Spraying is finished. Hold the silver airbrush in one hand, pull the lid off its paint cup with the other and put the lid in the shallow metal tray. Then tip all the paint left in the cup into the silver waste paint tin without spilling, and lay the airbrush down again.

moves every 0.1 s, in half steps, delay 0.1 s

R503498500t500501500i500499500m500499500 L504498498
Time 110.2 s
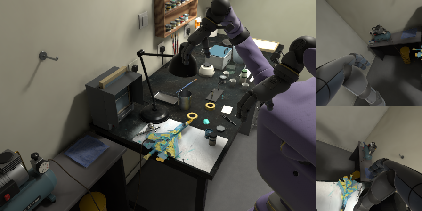C536 R536616486500600500408500461083t517489604i526592607m507592607e594618543 L568620400501600499592500539083t517511604i526408607m507408607e621592342

R504500495t500511501i500488500m500488500
R504506491500502500500 L503498500
R505520484500506500500t500515501i500489500m500489500
R502534477498512499500t500513500i500489500m500489500
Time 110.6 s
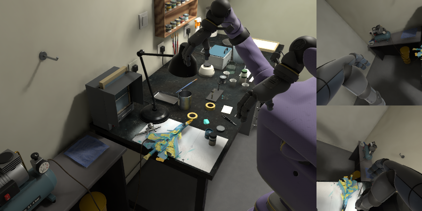C536 R536618485500600500407500462068t517498605i526582607m507582607e594618543 L568620400501600499592499539083t517511604i526408607m507408607e621592342

R499550467497516498500t500513500i500488500m500488500
R500564460497520498500t500513500i500488500m500488500
R499580457497524498500t500512500i500488500m500488500
R495590459497528498500t500510500i500488500m500488500
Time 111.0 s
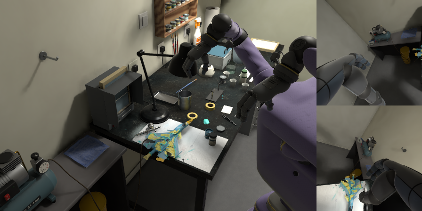C536 R535633476502600498403501477037t517515606i526567607m507567607e592620543 L568620400501600499592499540083t517511604i526408607m507408607e621592342

R492596467496532499500t500503499i500496499m500498499
R489600477496534502500t501517496i500488496m500493498
R484600491495534504500t500502500i500497500m500497500
R479598505495536504500
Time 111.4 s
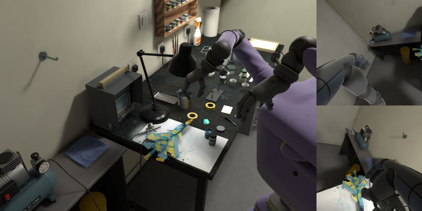C536 R532656471500600495400500502015t517527604i526558605m507558605e588621542 L568620400501600499592500540083t517511604i526408607m507408607e621592342

R477596518495536506500t501507498i500492498m500497500e472538501
R473592530494534508500t500498500i500499500m500500501e476558509
R469586542493534510500t500498500i500501500m500501500e485574516
R466582549494536511500t499494502e491576516
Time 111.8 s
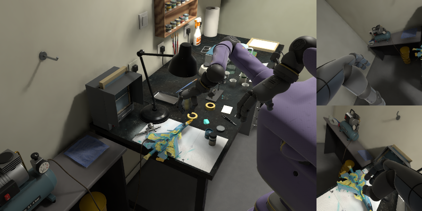C536 R525677477493599491404496528015t517526604i526556606m507556606e584634544 L568620400501600499592499539083t517511604i526408607m507408607e621592342

R462578551496536512500
R455574551497536510500
R447564548497534508500
R439558545496534505500e480622493
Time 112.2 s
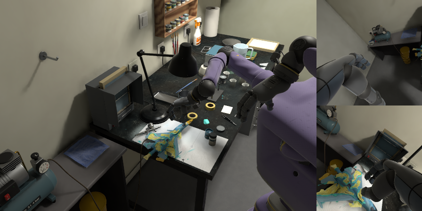C536 R514693488484598491415491553021t517522606i526558606m507558606e581648545 L568620400501600499592500540083t517511604i526408607m507408607e621592342

R431552543496534505500e476638475
R419546535497534500500e464634454
R415542531498536496500
R409534525496534495500
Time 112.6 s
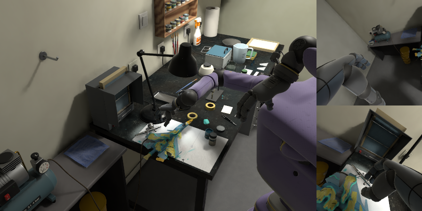C536 R497705497482598493432493573021t517522606i526558606m507558606e574675537 L568620400501600499592500539083t517511604i526408607m507408607e621591342

R416530523496530492500
R427526518496526492500
R443522513499520494500
R460516510500514497500
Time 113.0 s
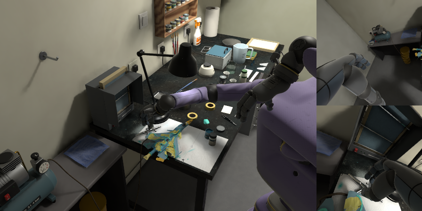C536 R481712500487599493448499585021t517522606i526558606m507558606e564684523 L568620400501600499592500540083t517511604i526408607m507408607e621591342

R477512508498508499500
R490508503
R498504499
R503498500500500500500
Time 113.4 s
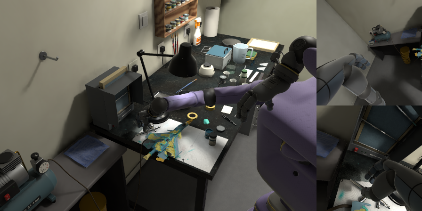C536 R477715501488599493451500587021t517522606i526558606m507558606e562685519 L568620400501600499592500540083t517511604i526408607m507408607e621591342

hold
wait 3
R503494500
R504492501
hold
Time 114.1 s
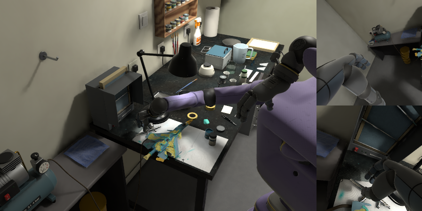C536 R478715501488599493451500587021t517522606i526558606m507558606e562684520 L568620400501600499592499540083t517511604i526408607m507408607e621591342

R504494498
hold
hold
hold
R503500500
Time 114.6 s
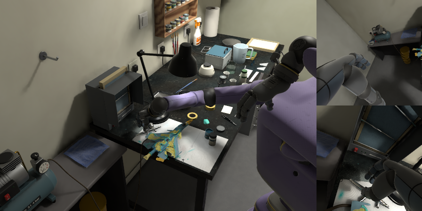C536 R478714501488599493451500587021t517522606i526558606m507558606e562684520 L568620400501600499592499539083t517511604i526408607m507408607e621591342

R503502500
R503504500
R501506498500498500500
R501508498
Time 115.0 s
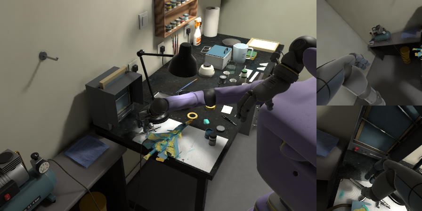C536 R478716501488599493450500587021t517522606i526558606m507558606e562685520 L568620400501600499592500540083t517511604i526408607m507408607e621591342

R504508498
R504508498500498503500
R502506497
R503506500
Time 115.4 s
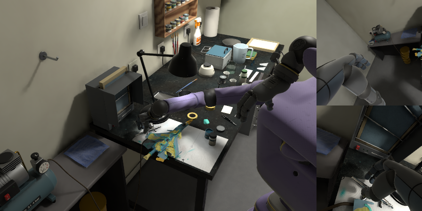C536 R478718501487599493449500586021t517522606i526558606m507558606e563686520 L568620400501600499592500540083t517511604i526408607m507408607e621591342

R503508500
R503508500
R503508500
R503508500
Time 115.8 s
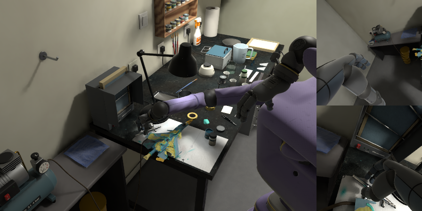C536 R478721501487599493449500586021t517522606i526558606m507558606e563687520 L568620400501600499592500540083t517511604i526408607m507408607e621591342

R501506498
R501506498
R503506500
R503506500
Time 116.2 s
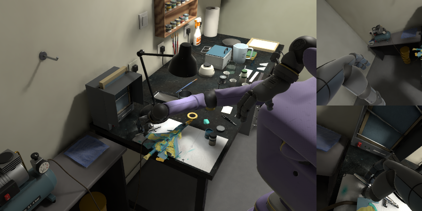C536 R478723501487599493449499586021t517522606i526558606m507558606e564687519 L568620400501600499592500540083t517511604i526408607m507408607e621591342

R503496500
Rm500501501
hold
hold
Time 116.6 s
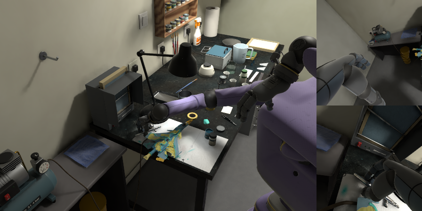C536 R478723501487599493449500586021t516522606i526558606m507558606e564688519 L568620400501600499592499540083t517511604i526408607m507408607e621591342

hold
hold
hold
R503498500t500506500i500495500m500496500
R503502500m500495500
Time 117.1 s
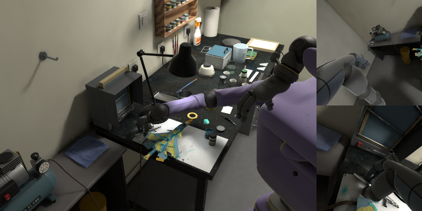C536 R478723501487599493449500586019t517523606i526558606m507558606e564687519 L568620400501600499592500539083t517511604i526408607m507408607e621591342

Rt500506500
Rt500505500i500495500m500495500
Rt500505500i500495500m500495500
Rt500505500
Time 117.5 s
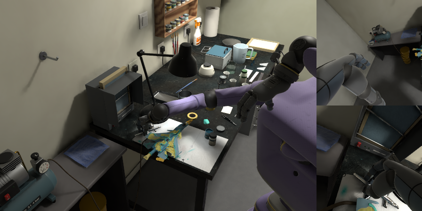C536 R477723502487599493449499586009t517529606i526553607m507553607e564687519 L568620400501600499592500539083t517511604i526408607m507408607e621591342

R504502495498498499500t500500499i500500499
Rt501516494i500490496m500494498
Rt504530486i500480490m500488495
Rt506539477i500473484m500484493
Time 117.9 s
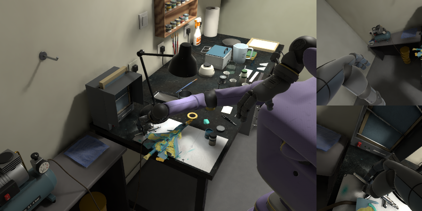C536 R478723502487599493449499586006t517530605i526552606m507552606e564687519 L568620400501600499592500540083t517511604i526408607m507408607e621591342

Ri500474484
hold
hold
R502500497 Lt500489501i500512500m500512500
